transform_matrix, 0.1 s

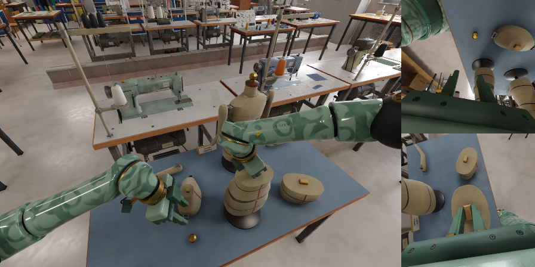R 473 -193 292, 16 -46 -87, -94 -33 0, 18. L 354 40 262, -1 -49 -87, 100 -3 1, 42. Base. Head -2 41. Camera 119 -3 768, 75 -2 -66, -3 -100 0
right matrix: 0.294 -0.943 0.158 0.473 -0.824 -0.334 -0.458 -0.193 0.484 0.004 -0.875 0.292; gripper: 0.018
left matrix: 0.034 0.999 -0.008 0.354 0.871 -0.033 -0.490 0.040 -0.490 0.009 -0.872 0.262; gripper: 0.042
base: 0.000 0.000 0.000
head: -0.030 0.720

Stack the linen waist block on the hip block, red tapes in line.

right matrix: 0.292 -0.942 0.163 0.474 -0.824 -0.334 -0.458 -0.193 0.486 -0.001 -0.874 0.284; gripper: 0.000
left matrix: 0.034 0.999 -0.008 0.353 0.871 -0.033 -0.490 0.040 -0.490 0.010 -0.872 0.262
